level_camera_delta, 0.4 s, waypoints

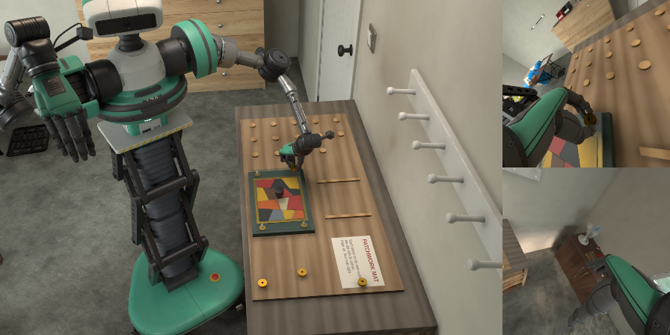R -374 629 822, 0 100 0, 54 0 -84, 96, tips 15 -12 123, 21 106 124, 4 106 125, -13 107 122, -28 104 102. L 116 1255 1426, -1 100 0, 50 1 -87, 19, tips 15 -29 125, 24 -63 126, 6 -62 125, -10 -43 56, -22 -42 51. Base. Camera 1319, -2 66 75, 100 4 0

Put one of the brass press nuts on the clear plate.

R500500500 L500501501502461501502t500501500i500498500m500499500r500500500l501500500 B500500500
